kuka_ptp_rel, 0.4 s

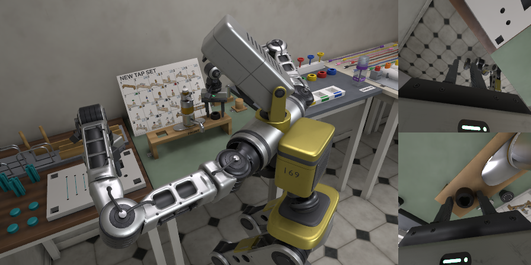R joints 118 49 -113 113 -74 82 117, 403 -199 886, 0 0 -100, 85 53 0, 56. L joints 111 77 -85 107 103 -113 -140, 361 380 980, 0 0 -100, 12 -99 0, 28. Torso joints 284. Base. Camera -253 674 1535, 54 -62 -56, -78 -61 -8

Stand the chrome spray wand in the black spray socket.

R: PTP_REL {A1 1.85, A2 5.08, A3 0.76, A4 -7.01, A5 0.68, A6 5.79, A7 -8.43}
R: GRIP(52.9)
